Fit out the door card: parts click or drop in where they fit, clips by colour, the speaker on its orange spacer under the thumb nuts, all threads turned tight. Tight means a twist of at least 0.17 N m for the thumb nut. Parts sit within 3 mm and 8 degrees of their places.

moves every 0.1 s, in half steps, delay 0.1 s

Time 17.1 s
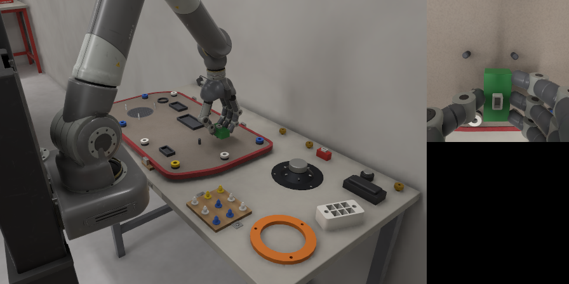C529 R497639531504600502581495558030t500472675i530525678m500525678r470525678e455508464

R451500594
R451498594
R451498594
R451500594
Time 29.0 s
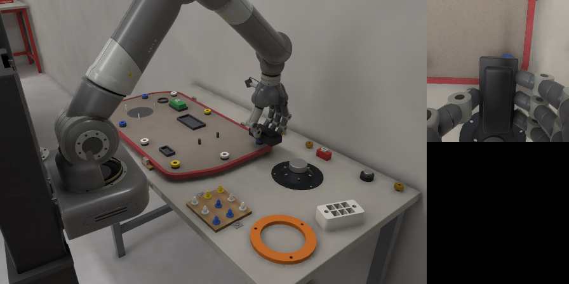C529 R535639521498599511581495559042t500466675i530531678m500531678r470531678e477516457

R419500566
R418500568
R418498568
R416498567
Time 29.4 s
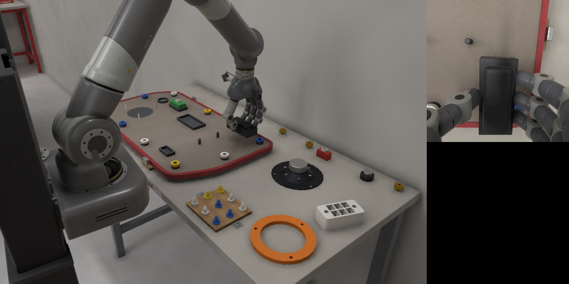C529 R516639536498599511581495559042t500466675i530531678m500531678r470531678e470514463

R419500566
R419500566
R418500568
R418500568
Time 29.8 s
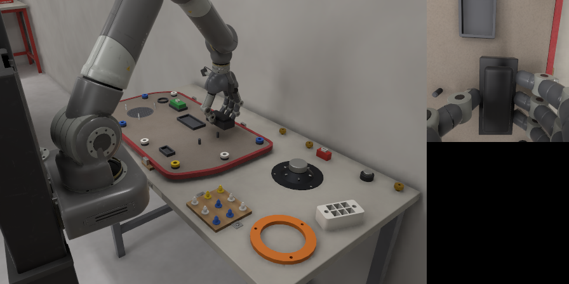C529 R498639551498599510581496559042t500466675i530531678m500531678r470531678e463514470

R418502568
R419506565
R428510558
R441514547
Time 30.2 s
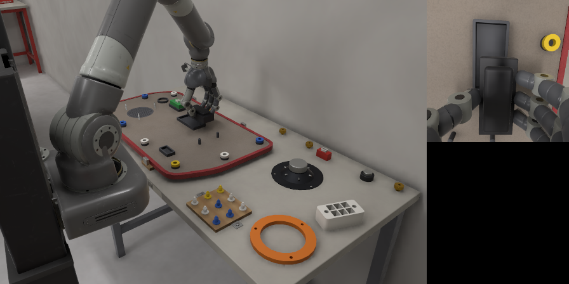C529 R480640566498599510581496559042t500466675i530531678m500531678r470531678e457517479

R462518531
R478520518
R491512508
hold
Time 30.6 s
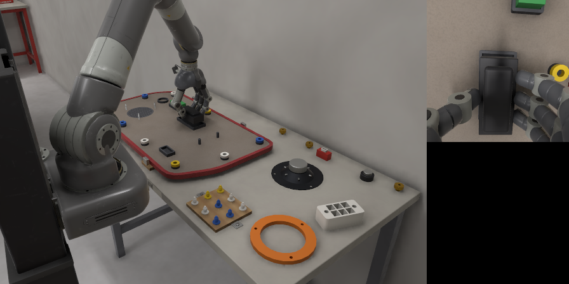C529 R472645573498599510581496559042t500466675i530531678m500531678r470531678e454520485

hold
hold
R500506500498500499500
R500512500498500496500
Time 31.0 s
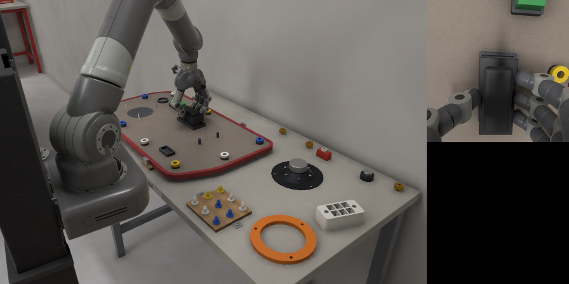C529 R472645573498599511581495559042t500466675i530531678m500531678r470531678e454521486

R498516499
R498514499
R501514498
R500516500
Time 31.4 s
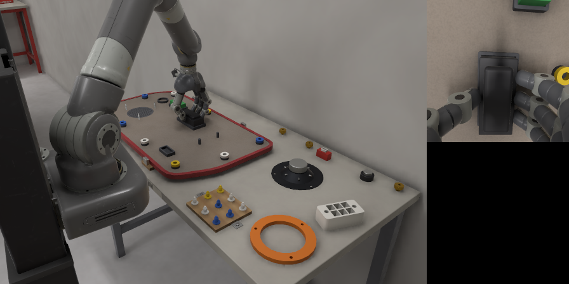C529 R472648573499600510580495559042t500466675i530531678m500531678r470531678e454522487

R500516500
R501516498
R501524498
R501530498
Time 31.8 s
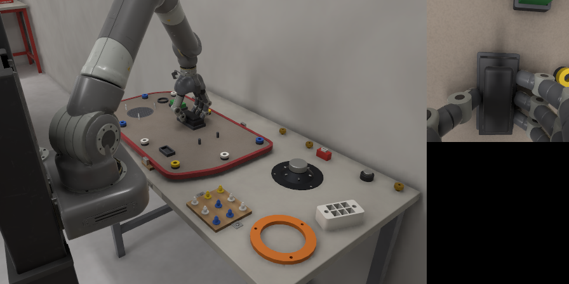C529 R472649573499599510580494559041t500466675i530531678m500531678r470531678e454523488

hold
R498524499
R498510499
R498496499
R499494497
